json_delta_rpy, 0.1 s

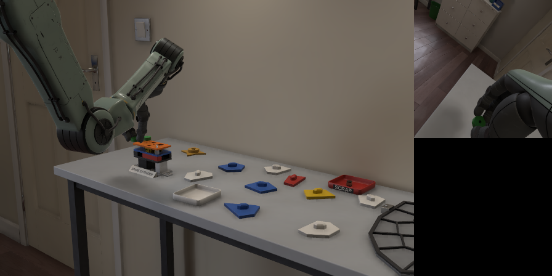R 552 241 133, 1 0 -100, 1 100 0, 17, tips 20 37 148, 31 72 150, 8 72 150, -14 51 68. Camera -401 -961 499, 70 68 -24, 69 -72 -1

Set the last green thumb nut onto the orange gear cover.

{"arm": {"position": {"x": 15.3, "y": -1.7, "z": 3.1}, "rotation": {"roll": 0.0, "pitch": -0.2, "yaw": 3.0}, "grip": 0.01}}
